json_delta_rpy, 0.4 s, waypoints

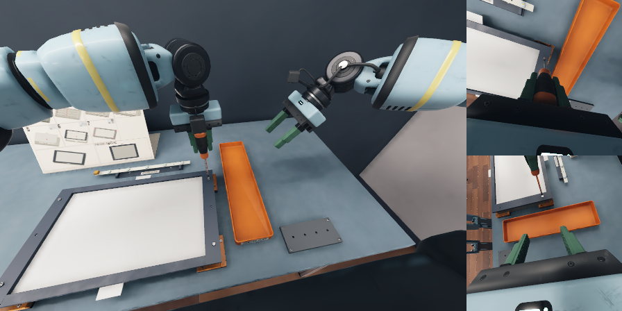R 516 -195 215, 1 64 -77, 100 0 1, 62. L 519 12 203, 0 0 -100, 7 -100 0, 29. Base. Head -10 45. Camera 182 -14 491, 70 -13 -70, -18 -98 0

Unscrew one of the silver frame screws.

{"right": {"position": {"x": 0.0, "y": 0.1, "z": 0.0}, "rotation": {"roll": 0.3, "pitch": 0.1, "yaw": 0.1}}, "left": {"position": {"x": 1.1, "y": 2.9, "z": -0.7}, "rotation": {"roll": 0.1, "pitch": -0.3, "yaw": -55.1}, "grip": 0.00}, "base": {"forward": -0.2, "left": 0.0, "turn_left": 0.0}}
